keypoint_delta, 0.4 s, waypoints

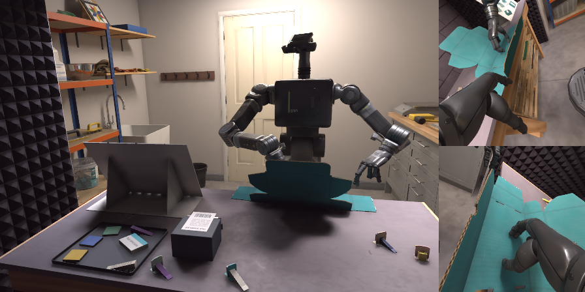R 275 497 1143, 0 100 -1, 80 0 -60, 57, tips 13 11 124, 23 83 125, 6 83 125, -10 40 66, -21 39 59. L 602 476 1196, -6 100 -1, 95 6 30, 96, tips 15 12 123, 24 -103 125, 6 -106 125, -10 -40 66, -21 -39 60. Base. Camera 1414, -1 24 97, 100 4 0

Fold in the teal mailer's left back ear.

R498514502496500503504500497t506500500i500500500m500502501r500500499l500500499 L473490401494503498494497498t501500500i500498500m500500501r500500500l501500500 B500500500
